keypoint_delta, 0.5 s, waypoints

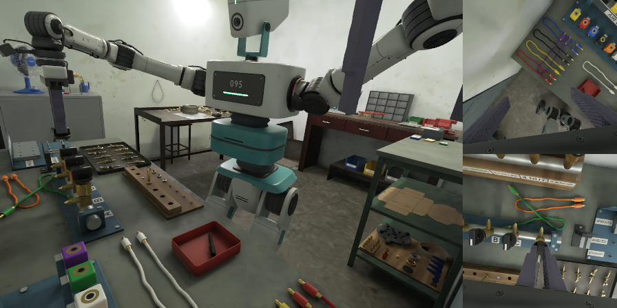R -468 181 657, 0 100 0, -66 0 75, 13. L 207 20 278, 0 100 0, -100 0 0, 128. Base. Camera 1195, 2 32 95, 100 -8 0

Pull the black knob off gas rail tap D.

R529488506492499510509499491 L500500500 B500500500
